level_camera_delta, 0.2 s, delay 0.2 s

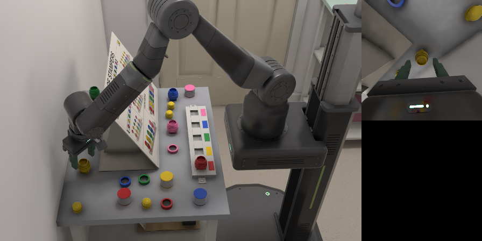R -300 956 913, -14 99 10, -60 0 -80, 58. Base. Camera 1013, 0 66 75, 100 0 0

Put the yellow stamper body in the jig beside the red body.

R500529499500500500500 B500500500
